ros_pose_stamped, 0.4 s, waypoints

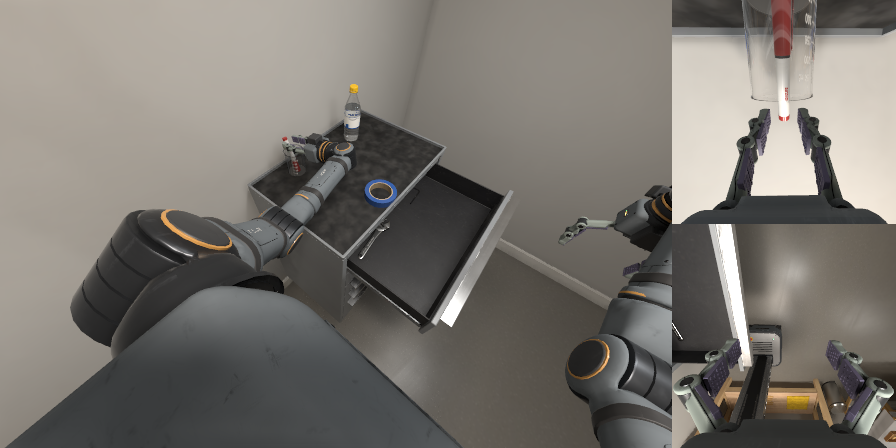R 642 -216 1141, 0 0 -100, 0 -100 0, 106. L 537 617 1088, -7 98 -21, -100 -7 0, 37. Camera 111 48 1595, 43 37 -82, 65 -76 0
right_pose: {position: {x: 0.6419, y: -0.2160, z: 1.1405}, orientation: {x: 1.000, y: 0.000, z: -0.001, w: 0.001}}
right_gripper: {position: 0.1059}
left_pose: {position: {x: 0.5374, y: 0.6167, z: 1.0883}, orientation: {x: -0.569, y: 0.530, z: 0.460, w: 0.429}}
left_gripper: {position: 0.0371}

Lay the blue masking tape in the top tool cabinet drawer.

right_pose: {position: {x: 0.6416, y: -0.2158, z: 1.1404}, orientation: {x: 1.000, y: 0.000, z: -0.001, w: 0.001}}
left_pose: {position: {x: 0.5381, y: 0.6089, z: 1.0946}, orientation: {x: -0.569, y: 0.529, z: 0.460, w: 0.430}}
left_gripper: {position: 0.0504}
